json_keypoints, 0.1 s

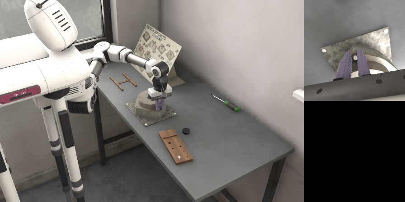R 619 -71 72, 0 1 -100, -99 10 0, 13. Base. Camera -118 -1211 1065, 42 70 -57, 85 -52 0
{"arm": {"points": [619.0, -72.2, 192.4, 635.8, -73.0, 72.4, 602.6, -69.6, 72.4]}, "base": [0.0, 0.0, 0.000]}

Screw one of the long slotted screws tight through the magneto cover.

{"arm": {"points": [622.3, -71.4, 192.4, 637.0, -63.4, 72.4, 606.9, -77.8, 72.4]}, "base": [-0.1, 0.0, 0.000]}
